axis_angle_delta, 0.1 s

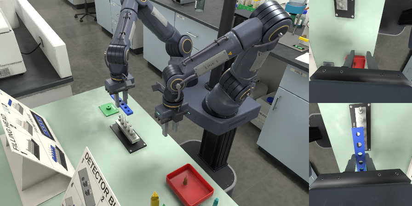R 478 -26 141, 0 -1 -100, 100 4 0, 25. L 403 225 152, 0 -1 -100, -100 -4 0, 34. Base. Camera 803 745 778, -43 -67 -61, -85 52 2

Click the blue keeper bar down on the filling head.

right position: 0.6 4.4 -0.4; rotation: 0.84 -0.52 0.13 0.3; gripper: 0.0
left position: -0.3 0.8 0.0; rotation: 1.00 0.05 0.00 0.5
base: 0.0 0.0 0.0
